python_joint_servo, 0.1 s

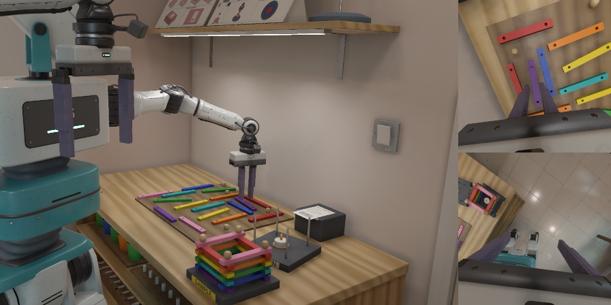R joints 137 31 -99 101 -47 98 -110, 356 -110 405, 0 0 -100, 0 -100 0, 128. L joints 90 99 -111 63 -80 71 -73, 227 740 47, -1 0 -100, -57 -82 1, 27. Torso joints 384. Base. Camera 925 -667 572, -47 85 -23, 87 49 3
right.servo_j([2.398, 0.534, -1.735, 1.757, -0.826, 1.708, -1.925])
right.gripper.move(0.128)
left.servo_j([1.567, 1.735, -1.943, 1.100, -1.394, 1.247, -1.269])
left.gripper.move(0.027)
torso.move(0.384)
base.move(0.000, 0.000, 0.000)

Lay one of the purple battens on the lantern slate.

left.servo_j([1.562, 1.737, -1.952, 1.107, -1.391, 1.230, -1.261])
